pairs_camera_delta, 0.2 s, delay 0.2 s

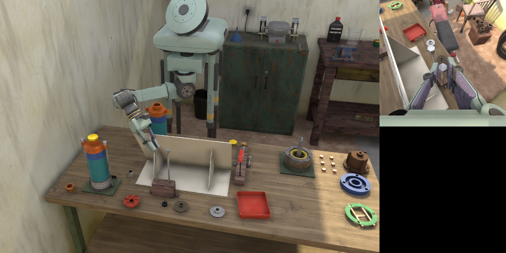R -160 87 1486, 53 85 -3, -67 40 -63, 18. Base. Camera 1142, 0 -85 -53

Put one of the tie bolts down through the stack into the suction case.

position x=+0 y=-55 z=-34 rotation rx=+0.0 ry=-1.3 rz=-1.1 grip=-9 | base forward=+0 left=+0 turn_left=+0.0
